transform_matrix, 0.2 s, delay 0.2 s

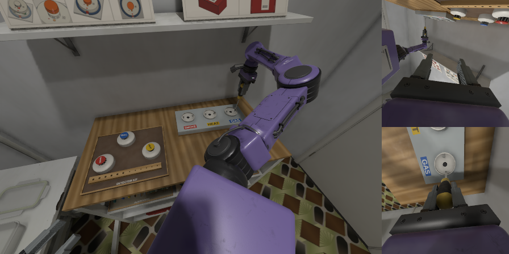R 122 -796 214, 1 0 -100, 65 -76 0, 30. L 396 82 194, 0 -100 -6, 100 0 -1, 60. Base. Head -62 49. Camera 86 -68 647, 30 -58 -75, -89 -46 0
right matrix: 0.759 0.651 0.007 0.122 0.651 -0.759 0.005 -0.796 0.008 0.001 -1.000 0.214; gripper: 0.030
left matrix: -0.005 1.000 0.004 0.396 0.056 0.004 -0.998 0.082 -0.998 -0.005 -0.056 0.194; gripper: 0.060
base: 0.000 0.000 0.000
head: -1.091 0.856

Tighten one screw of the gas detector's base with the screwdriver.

right matrix: 0.804 0.594 -0.001 0.122 0.594 -0.804 0.003 -0.797 0.001 -0.003 -1.000 0.215; gripper: 0.020
left matrix: -0.006 1.000 0.003 0.396 0.057 0.004 -0.998 0.081 -0.998 -0.005 -0.057 0.194
